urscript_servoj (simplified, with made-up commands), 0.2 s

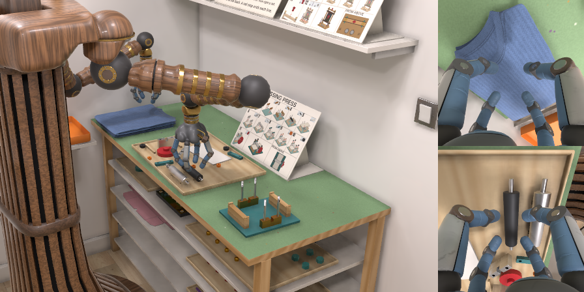R joints 39 82 -115 124 68 -74 -37, 490 -98 60, 0 0 -100, -59 80 0, 62, tips 0 -41 179, 41 0 178, 0 41 178, -41 -1 179. L joints 62 48 -58 93 45 -116 98, 665 508 136, 0 0 -100, 0 -100 0, 70, tips 0 45 179, 45 0 179, 0 -45 179, -45 0 179. Torso joints 372. Base. Camera -706 -1750 1030, 58 71 -40, 78 -62 1
right: servoj([0.6845, 1.4355, -2.0123, 2.1696, 1.1931, -1.2963, -0.6381])
right: rq_move(174)
right: set_thumb([0.000, -0.041, 0.179])
right: set_index([0.041, 0.000, 0.178])
right: set_middle([0.000, 0.041, 0.178])
right: set_ring([-0.041, -0.001, 0.179])
left: servoj([1.0817, 0.8440, -1.0124, 1.6308, 0.7785, -2.0165, 1.7149])
left: rq_move(163)
left: set_thumb([0.000, 0.045, 0.179])
left: set_index([0.045, 0.000, 0.179])
left: set_middle([0.000, -0.045, 0.179])
left: set_ring([-0.045, 0.000, 0.179])
set_torso([0.372])
set_base([0.000, 0.000, 0.0000])

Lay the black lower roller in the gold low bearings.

right: servoj([0.6821, 1.4094, -2.0407, 2.1490, 1.1585, -1.2824, -0.6387])
right: set_thumb([0.000, -0.041, 0.178])
right: set_middle([0.001, 0.041, 0.178])
left: rq_move(164)
